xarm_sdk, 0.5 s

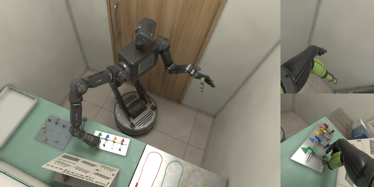R 244 -624 63, 1 0 -100, 86 51 1, 14, tips 16 27 124, 15 67 126, 7 43 74, -10 41 66, -21 39 59. L 522 278 183, 82 -30 -49, -29 -95 9, 96, tips 15 12 123, 21 -106 124, 4 -106 125, -13 -107 122, -28 -104 102. Base. Camera 757 -723 1542, -35 36 -86, 68 73 3
right.set_servo_cartesian([243.6, -623.6, 62.7, 179.7, 0.3, 120.9])
right.set_gripper_position(120)
right.move_thumb(15.5, 26.7, 124.5)
right.move_index(15.4, 67.2, 125.7)
right.move_middle(6.6, 43.2, 74.3)
right.move_ring(-9.8, 40.7, 65.9)
right.move_little(-21.2, 38.6, 59.1)
left.set_servo_cartesian([521.9, 278.4, 183.5, 169.5, -59.8, -7.8])
left.set_gripper_position(850)
left.move_thumb(15.0, 12.0, 123.1)
left.move_index(21.1, -105.7, 124.2)
left.move_middle(4.0, -106.2, 125.3)
left.move_ring(-12.6, -106.9, 121.5)
left.move_little(-28.2, -104.4, 102.2)
base.move(0.0, 0.0, 0.0)

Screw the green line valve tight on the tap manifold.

right.set_servo_cartesian([244.1, -623.6, 63.0, 179.7, 0.2, 120.9])
right.set_gripper_position(51)
right.move_thumb(14.6, 31.7, 124.5)
right.move_index(15.4, 61.2, 125.7)
right.move_middle(6.1, 43.4, 74.0)
right.move_ring(-9.8, 40.8, 65.6)
right.move_little(-20.5, 38.6, 58.9)
left.set_servo_cartesian([521.9, 278.3, 183.4, 169.6, -59.9, -7.8])
base.move(0.1, 0.0, 0.0)
